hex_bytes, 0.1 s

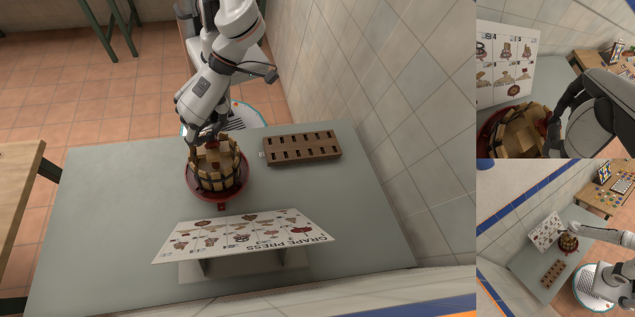R -82 522 354, 0 100 1, -74 1 -67, 7, tips 25 45 154, 26 83 157, 9 64 90, -14 61 80, -31 59 72. Base. Camera 806, 0 88 48, 100 0 0

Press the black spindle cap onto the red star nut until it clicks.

7FB7FB81D800800800FFF800800800800800800800800800800800800800800800800800800
